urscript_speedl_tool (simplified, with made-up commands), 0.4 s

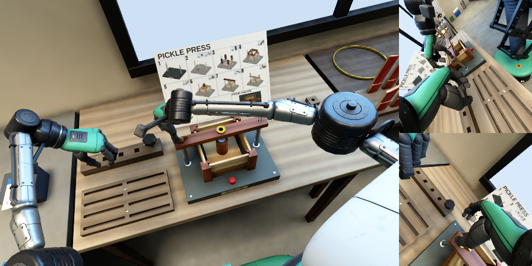R -151 606 448, 1 100 -1, -56 1 83, 51, tips 17 10 125, 24 77 125, 7 77 125, -10 40 66, -21 39 59. L -334 597 347, 0 100 0, -98 0 -22, 19, tips 15 -30 125, 24 -64 125, 7 -64 125, -9 -40 66, -22 -39 59. Base. Camera 796, -8 81 58, 100 10 0

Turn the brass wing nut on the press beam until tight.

right: speedl(in_tool([0.012, -0.041, -0.026, 0.02, 0.00, -0.01]), a=5)
right: rq_move(212)
right: set_thumb([-0.004, 0.003, -0.003])
right: set_index([0.000, 0.000, 0.000])
right: set_middle([0.000, 0.000, 0.000])
right: set_ring([0.000, 0.000, 0.000])
right: set_little([0.000, 0.000, 0.000])
left: speedl(in_tool([0.000, 0.000, 0.000, 0.00, 0.00, 0.00]), a=5)
left: rq_move(204)
left: set_thumb([0.000, 0.000, 0.000])
left: set_index([0.000, 0.000, 0.000])
left: set_middle([0.000, 0.000, 0.000])
left: set_ring([0.000, 0.000, 0.000])
left: set_little([0.000, 0.000, 0.000])
set_base([0.000, 0.000, 0.000])
